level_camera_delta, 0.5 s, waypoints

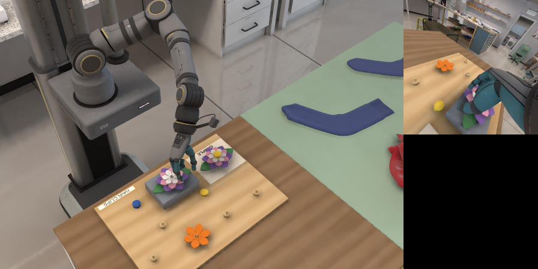R -48 991 750, 26 93 -25, -65 -2 -76, 24, tips 13 14 105, 13 64 105, 5 37 62. Base. Camera 1083, -1 74 67, 100 1 0

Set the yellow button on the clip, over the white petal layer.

R538532493515482517498t499502500i500499500m500499500 B500500500
